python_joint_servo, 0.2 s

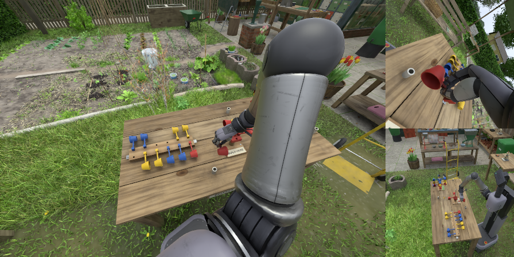R joints 154 21 -48 120 -128 61 15, 319 -321 151, 13 3 -99, 33 94 7, 1, tips 13 32 104, 20 46 105, 6 46 105, -8 36 46. Torso joints 757. Base. Head -33 50. Camera 115 -44 646, 54 -35 -77, -54 -84 0
arm.servo_j([2.680, 0.372, -0.840, 2.103, -2.237, 1.069, 0.258])
arm.gripper.move(0.001)
arm.move_thumb(0.013, 0.032, 0.104)
arm.move_index(0.020, 0.046, 0.105)
arm.move_middle(0.006, 0.046, 0.105)
arm.move_ring(-0.008, 0.036, 0.046)
torso.move(0.757)
base.move(0.000, 0.000, 0.000)
head.move(-0.576, 0.871)

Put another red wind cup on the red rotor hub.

arm.servo_j([2.611, 0.505, -1.020, 1.857, -2.371, 1.282, 0.232])
arm.gripper.move(0.000)
arm.move_thumb(0.014, 0.046, 0.099)
arm.move_index(0.019, 0.041, 0.103)
arm.move_middle(0.005, 0.039, 0.102)
head.move(-0.573, 0.871)
